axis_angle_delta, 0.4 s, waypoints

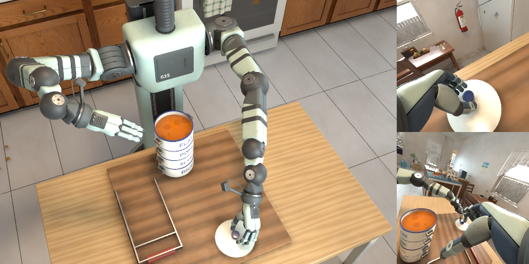R 432 -250 348, -18 50 -85, 75 63 21, 81, tips 13 -10 103, 18 89 104, 3 90 105, -11 90 102. L 717 -23 49, 0 -46 -89, -100 1 -1, 34, tips 13 -16 104, 17 -62 105, 3 -63 105, -10 -63 102. Base. Camera 1158 -342 1239, -56 24 -79, 38 92 1

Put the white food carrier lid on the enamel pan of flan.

right position: 0.0 0.0 0.0
left position: -0.1 0.0 -0.7; rotation: 0.30 -0.76 0.58 0.1; gripper: 2.2; thumb: 0.0 -0.5 0.0; index: 0.0 0.6 0.0; middle: 0.0 0.8 0.0; ring: 0.0 0.7 0.0
base: 0.0 0.0 0.0
